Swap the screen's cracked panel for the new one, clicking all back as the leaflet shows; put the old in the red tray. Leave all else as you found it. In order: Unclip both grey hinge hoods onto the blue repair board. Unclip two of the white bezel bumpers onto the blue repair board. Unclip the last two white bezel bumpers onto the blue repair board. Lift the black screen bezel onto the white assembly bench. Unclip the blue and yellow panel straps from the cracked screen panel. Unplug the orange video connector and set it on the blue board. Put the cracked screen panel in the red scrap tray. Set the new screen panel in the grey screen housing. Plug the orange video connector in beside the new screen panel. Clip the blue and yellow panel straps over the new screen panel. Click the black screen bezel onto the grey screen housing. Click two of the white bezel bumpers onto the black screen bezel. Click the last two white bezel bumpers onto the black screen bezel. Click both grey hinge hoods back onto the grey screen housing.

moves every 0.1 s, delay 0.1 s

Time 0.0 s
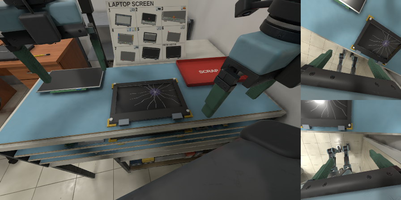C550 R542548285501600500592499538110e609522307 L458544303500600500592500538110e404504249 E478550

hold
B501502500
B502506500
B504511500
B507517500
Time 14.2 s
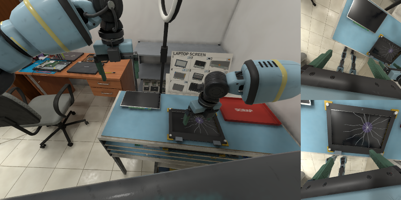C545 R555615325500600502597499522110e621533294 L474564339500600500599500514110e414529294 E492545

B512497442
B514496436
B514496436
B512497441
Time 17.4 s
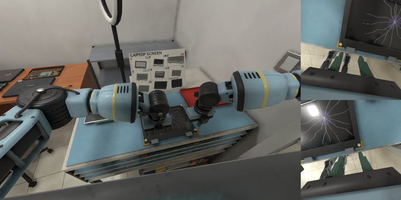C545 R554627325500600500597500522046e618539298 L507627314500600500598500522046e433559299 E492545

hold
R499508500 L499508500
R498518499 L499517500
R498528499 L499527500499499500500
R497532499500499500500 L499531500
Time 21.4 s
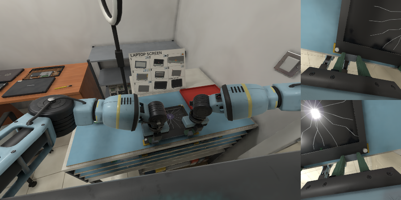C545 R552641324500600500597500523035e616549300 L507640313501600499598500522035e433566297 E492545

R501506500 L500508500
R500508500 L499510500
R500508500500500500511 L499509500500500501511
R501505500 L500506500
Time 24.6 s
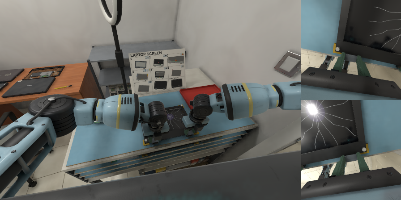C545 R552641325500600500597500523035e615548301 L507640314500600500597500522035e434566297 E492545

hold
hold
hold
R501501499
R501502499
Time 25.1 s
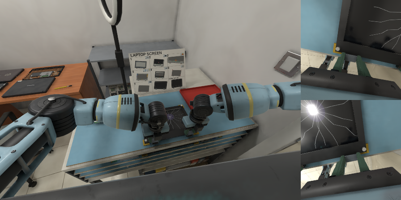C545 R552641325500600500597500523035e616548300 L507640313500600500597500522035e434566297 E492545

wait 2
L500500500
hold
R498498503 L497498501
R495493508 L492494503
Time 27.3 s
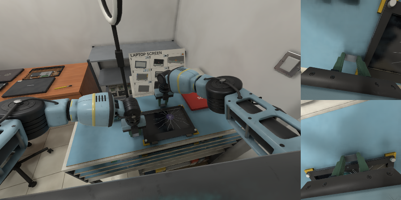C545 R520645378500600500597500523035e559563317 L482645323500600500597500522035e414565294 E492545

hold
hold
R501501500500500500510 L501501499500500500510
hold
hold
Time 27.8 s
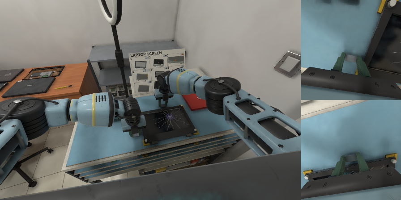C545 R521646378500600500597500523040e558564316 L482645323500600500597500523036e414565294 E492545

R500499500 L500500501
R500497500 L500498501
R500490500 L500492500
R502482498 L501484499
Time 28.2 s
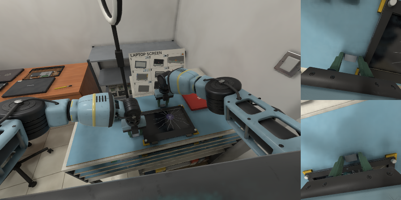C545 R521646378500600500597500523045e559564317 L482645323500600500597500522045e415565294 E492545

R509478490 L507477495
R517479480499500500477e541474501 L515474490499500500477
R525486471 L524479485
R530494465 L529488481
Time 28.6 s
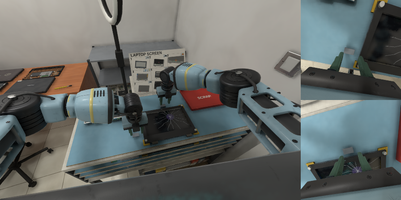C545 R524637374500600500597500523035e571555318 L485636321500600500597500522040e415561295 E492545

R532498463 L525494483
R532498463 L517496488
R531498463e543488484 L508498495
R531498464e540488482 L503500498
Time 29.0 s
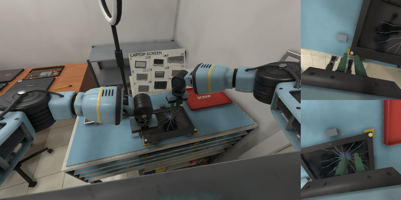C545 R538635358500600500597500523022e592549313 L495632314500600499597500522022e421560297 E492545

R532498464e539491479
R532499464e538494477
R531499464
R529499465
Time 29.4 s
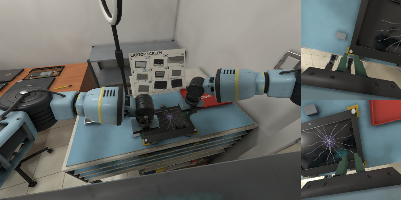C545 R552634342500600500597500523022e610545304 L496632314500600499597500522022e422560297 E492545

R523498473
R516499481
R508500491
hold
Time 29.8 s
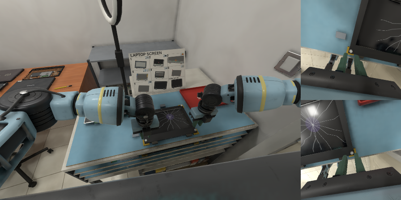C545 R562633330500600500597500523022e622545295 L496632314500600499597500522022e422560297 E492545

R500500500
hold
hold
hold
hold
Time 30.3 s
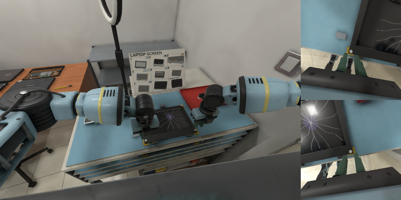C545 R563633330500600500597500523022e623545294 L496632314500600499597500522022e422560297 E492545

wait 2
R500509501 L500510500501500500500
R499519501 L500519500
R499522500e494507506 L500523500501501500500
R500519501501500500500e495505505 L500520501
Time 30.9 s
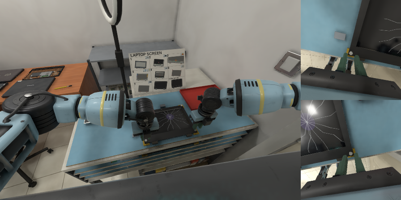C545 R562638330500600499597500523022e622546295 L496637314500600500597500522022e423562296 E492545

R500516500 L500516500
R500512499 L499512499
R500506501 L500506500
hold
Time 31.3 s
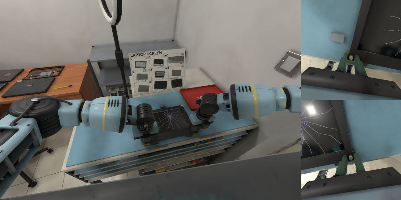C545 R562644330500600500597500523022e620549297 L496643314500600501598499522022e423566296 E492545

R500502500
R500502500500500500478 L500503500500500501478
hold
hold
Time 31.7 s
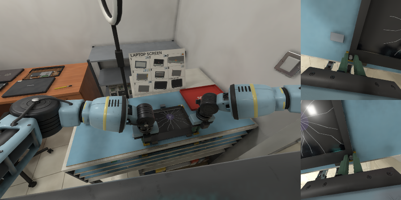C545 R562644330500600500597500523012e620549297 L496643314500600501598500522013e424566296 E492545

L500503500
hold
hold
R501502500503500501500 L500503500503500501500
R501502500506500501500 L500502500506500501500
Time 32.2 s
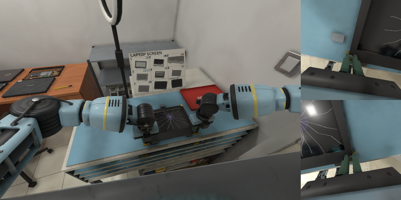C545 R562644330500600501597500523011e620549297 L496643314500600501598500522011e424566296 E492545

R501502500508500501500 L500502500508500502500
R501502500507500501500 L500502500507500502500
R501502500502500501500 L500502500502500501500
R500501500497500500500 L500501500497500499500
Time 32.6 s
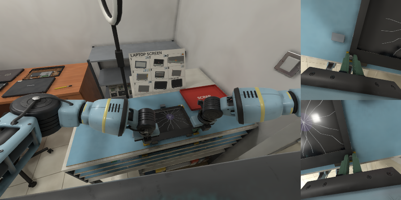C545 R562643330498599511597500523011e623549294 L496643314498599512598500522011e424564297 E492545

R500499500494500499500 L500499500493500499500
R500497500492500498500 L500498500492500498500
R500494500494500498500 L500494500494500499500
R500492500497500499500 L500491500497500499500
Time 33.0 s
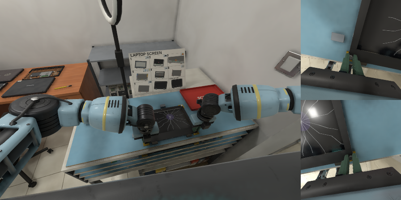C545 R562643330500600502597500523011e621549295 L496642313500600502598500522011e424565296 E492545

R500494499
L500499499
hold
hold
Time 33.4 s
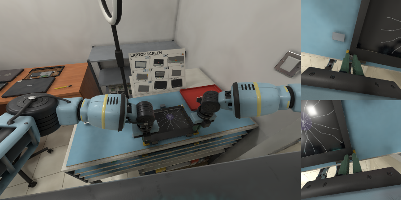C545 R562641330500600501597500523011e621548296 L496640313500600501598500522011e423564296 E492545

R498500511 L493500499
R496500523e487498511 L485499497
R492499536e479498517 L475501496
R490498547e473501521 L471505495
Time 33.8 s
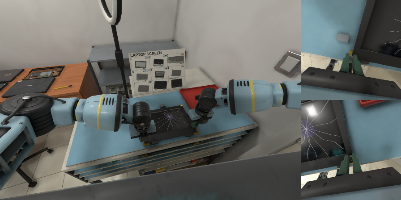C545 R561641337500600501597500523011e618548298 L491640313500600501598500522011e420564296 E492545

R489500551e470505522 L480511496499500500500
R490499551e468508521 L493515498
R490498552e465509519 L499514500
R490498552e460511518 L500510500
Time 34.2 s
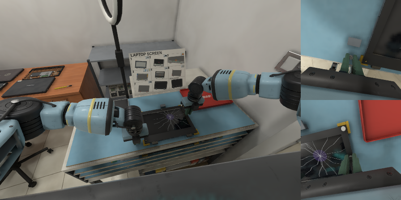C545 R556640359500600500597500523011e605549307 L485645311500600500598500522011e413565293 E492545

R490499547e459513516 L500506500
R491499542e459515514 L500502500
R493505536500500500500e458519511
R495513529e458523507
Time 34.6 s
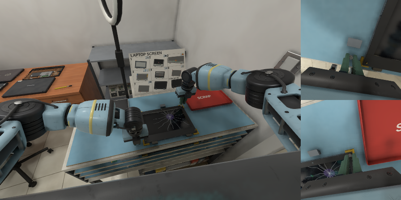C545 R552640379500600500597500523011e587555315 L485646312500600500598500522011e414566293 E492545

R497517519501500500500e464522503
R499516508
R501510503
R501506500
